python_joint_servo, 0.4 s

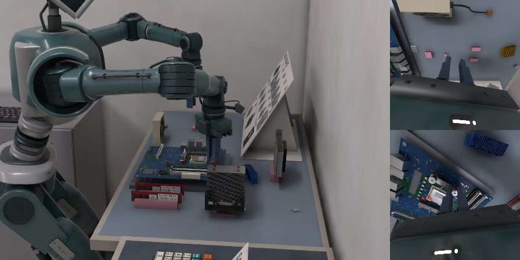R joints 100 34 -112 101 -85 72 -145, 458 -140 63, 0 0 -100, 48 -88 0, 13. L joints 97 45 -97 105 94 -87 -150, 454 189 125, 1 0 -100, 49 87 1, 21. Torso joints 344. Base. Camera 101 -1721 708, 18 93 -33, 98 -19 0
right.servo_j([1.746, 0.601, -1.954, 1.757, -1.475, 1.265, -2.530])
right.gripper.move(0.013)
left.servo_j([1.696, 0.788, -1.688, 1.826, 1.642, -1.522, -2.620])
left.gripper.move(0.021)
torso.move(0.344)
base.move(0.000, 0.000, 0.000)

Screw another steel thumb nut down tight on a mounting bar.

right.servo_j([1.774, 0.591, -1.991, 1.759, -1.457, 1.240, -1.625])
right.gripper.move(0.008)
